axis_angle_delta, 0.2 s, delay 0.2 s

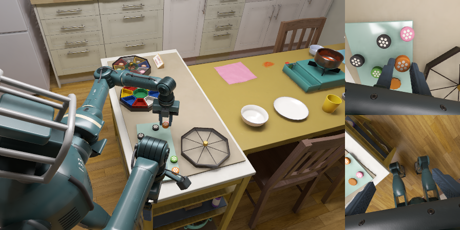R 352 21 254, 0 0 -100, 0 -100 0, 110. L 302 470 91, 1 1 -100, 100 9 1, 30. Base. Camera 438 -336 937, -10 71 -70, 98 18 5

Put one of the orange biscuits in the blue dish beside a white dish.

right position: 0.0 0.0 0.0
left position: -4.3 9.6 0.1; rotation: 0.09 -0.76 0.64 5.3; gripper: 3.0
base: 0.0 0.0 0.0
